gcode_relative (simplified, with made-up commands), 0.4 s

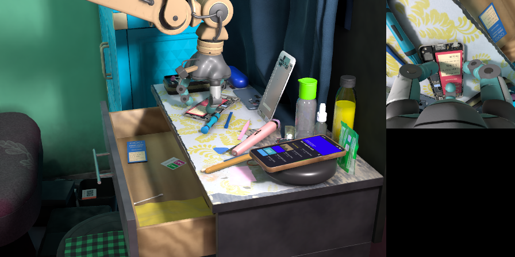R 462 606 776, -9 -6 -99, -88 48 5, 51, tips 0 -36 119, 32 18 120, -31 18 120. Camera 1159 -273 1224, -58 70 -42, 77 63 -3

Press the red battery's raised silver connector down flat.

G91 G1 X-1.0 Y0.8 Z0.0 A-2.8 B-3.5 C0.1 S55.2
